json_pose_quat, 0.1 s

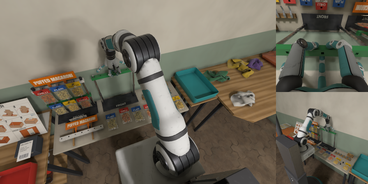R 715 106 363, 10 0 -99, 79 60 8, 91, tips 0 -29 146, 29 -7 146, 69 95 130, -8 12 150, -112 -36 129. Base. Camera 14 163 1007, 57 -20 -79, -33 -94 0
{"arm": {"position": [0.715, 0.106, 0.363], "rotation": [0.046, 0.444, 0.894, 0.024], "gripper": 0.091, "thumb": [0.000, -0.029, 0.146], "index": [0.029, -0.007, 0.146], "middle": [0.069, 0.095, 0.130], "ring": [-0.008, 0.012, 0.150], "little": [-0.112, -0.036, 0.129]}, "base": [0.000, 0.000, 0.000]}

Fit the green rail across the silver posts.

{"arm": {"position": [0.715, 0.106, 0.358], "gripper": 0.076, "thumb": [0.000, -0.026, 0.145], "index": [0.023, -0.002, 0.144], "middle": [0.069, 0.094, 0.130], "ring": [0.000, 0.002, 0.144], "little": [-0.112, -0.037, 0.129]}}
